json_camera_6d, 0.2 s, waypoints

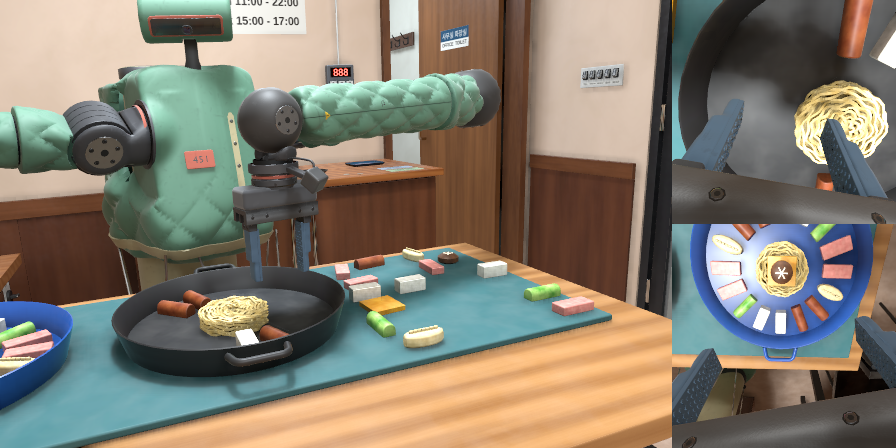R -519 -86 603, 5 98 22, -81 16 -56, 110. L -80 62 763, 4 98 21, -85 15 -51, 64. Base. Camera 313, -5 -98 -22
{"right": {"position": [-0.519, -0.086, 0.603], "rotation": [0.581, 0.151, -0.800, -0.813, 0.162, -0.560], "gripper": 0.110}, "left": {"position": [-0.080, 0.062, 0.763], "rotation": [0.531, 0.156, -0.833, -0.846, 0.148, -0.512], "gripper": 0.064}, "base": [0.000, 0.000, 0.000]}

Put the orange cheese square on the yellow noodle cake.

{"right": {"position": [-0.520, -0.086, 0.604], "rotation": [0.581, 0.151, -0.800, -0.813, 0.162, -0.560], "gripper": 0.110}, "left": {"position": [-0.034, 0.058, 0.772], "rotation": [0.503, 0.162, -0.849, -0.863, 0.143, -0.484], "gripper": 0.064}, "base": [0.000, 0.000, 0.000]}
